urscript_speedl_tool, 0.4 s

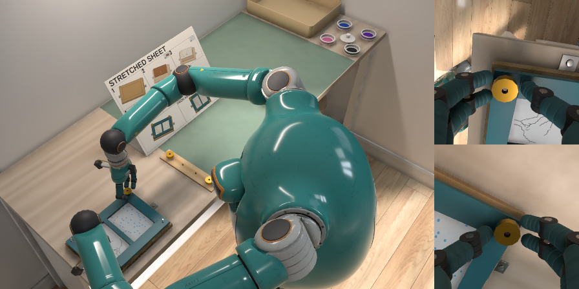R -309 1142 830, 0 100 0, 18 0 98, 30, tips 0 -24 146, 12 23 147, -12 23 147. L -333 1142 557, -1 100 -2, -82 0 57, 29, tips 0 24 146, 12 -23 146, -12 -23 147. Base. Camera 1990, -1 74 67, 100 2 0

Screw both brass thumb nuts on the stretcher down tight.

speedl(in_tool([0.000, 0.000, -0.001, 0.00, 0.00, -2.08]), a=5) # right
rq_move(195) # right
set_thumb([0.000, 0.000, 0.000]) # right
set_index([0.000, 0.000, 0.000]) # right
set_middle([0.000, 0.000, 0.000]) # right
speedl(in_tool([-0.001, 0.000, 0.000, -0.01, 0.00, -2.08]), a=5) # left
rq_move(195) # left
set_thumb([0.000, 0.000, 0.000]) # left
set_index([0.000, 0.000, 0.000]) # left
set_middle([0.000, 0.000, 0.000]) # left
set_base([0.000, 0.000, 0.000])
